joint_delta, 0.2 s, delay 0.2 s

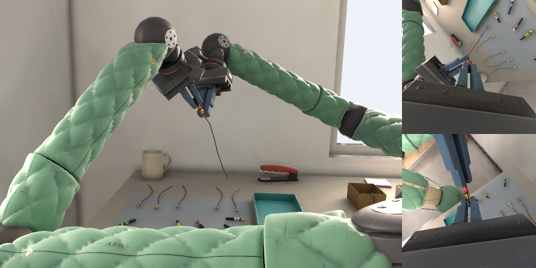R joints 92 32 -66 96 -53 92 -38, 704 0 1078, -35 52 -78, 91 40 -14, 8. L joints 76 35 -40 115 -86 86 -119, 691 42 1108, 21 -70 -68, 34 71 -62, 7. Torso joints 448. Camera -58 665 1202, 75 -64 -18, -65 -76 1

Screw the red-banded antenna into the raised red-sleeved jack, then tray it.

R505480488464548549476492 L495496508500502504219515
